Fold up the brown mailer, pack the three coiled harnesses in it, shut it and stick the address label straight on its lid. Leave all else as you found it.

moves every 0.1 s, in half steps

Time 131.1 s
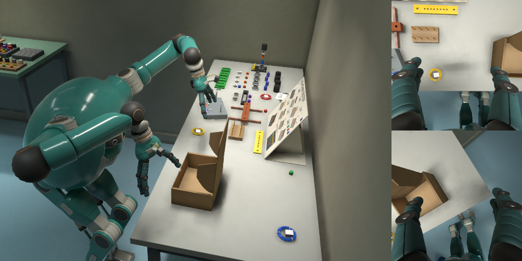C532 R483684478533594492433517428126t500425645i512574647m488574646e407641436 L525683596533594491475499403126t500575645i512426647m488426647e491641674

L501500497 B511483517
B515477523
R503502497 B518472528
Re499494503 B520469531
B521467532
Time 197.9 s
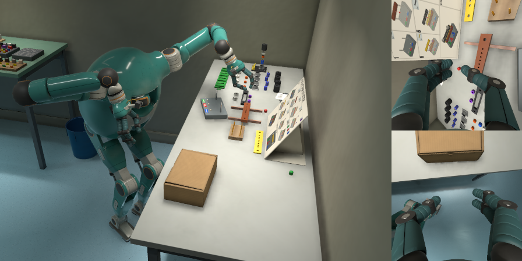C532 R453685540533594491475500403060t500460645i512538647m488538647e360646543 L578690665559578479423563515018t500518644i512483646m488483646e533648752

L569512570499510483500i500497501m500497501e438514557
L570512572499510483500t500501501e438508548
L570512572499510483500e443506539
L568514572499510483500e449506532
L570512572499510483500e457504526
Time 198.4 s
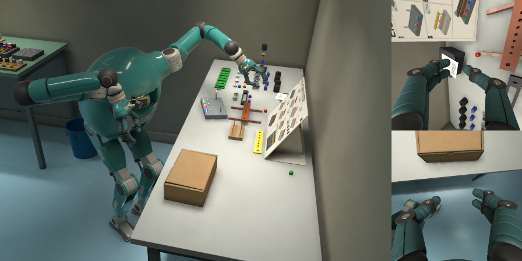C532 R453685540533594491475500403060t500460645i512538647m488538647e360646543 L597693684569567472436574520024t500521646i512480646m488480647e517650764

L568518568499510483500e469504519
L566526562499508483500e483506510
L549542539497506484500e495510504
L529554515496502486500e507516501
L513552500496500491500e513520499
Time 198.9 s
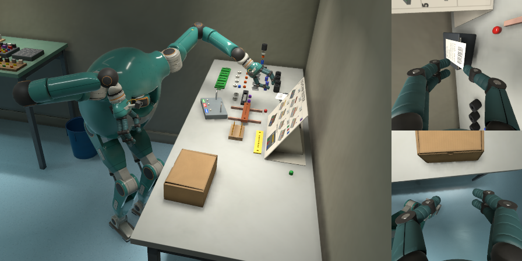C532 R453685540533594491475500403060t500460645i512538647m488538647e360646543 L612702697576556467449583522024t500521646i512480646m488480647e513653766

L507542497497500493500
L503524497
hold
hold
hold
